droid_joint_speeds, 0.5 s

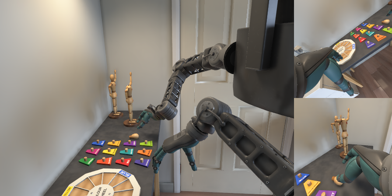R joints 16 78 -59 129 0 -103 173, 397 -466 89, 62 -27 -74, -20 -96 18, 28, tips 15 17 124, 15 76 125, 6 44 75, -10 40 66. L joints 40 32 -66 130 23 -87 53, 389 0 136, 0 -2 -100, -90 43 -1, 96, tips 15 12 123, 21 -106 124, 4 -106 125, -13 -107 122. Torso joints 449. Camera 607 481 524, -26 -92 -28, -96 28 -5

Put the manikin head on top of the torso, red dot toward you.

[-0.76, -0.43, 0.91, -0.13, -0.01, -0.03, 0.01, 0.71, 0.000, 0.000, 0.000, 0.000, 0.000, 0.000, 0.000, 0.000, 0.000, 0.000, 0.000, 0.000, 0.00, 0.00, 0.00, 0.00, 0.00, 0.00, 0.00, 0.00, 0.000, 0.000, 0.000, 0.000, 0.000, 0.000, 0.000, 0.000, 0.000, 0.000, 0.000, 0.000, -0.001]
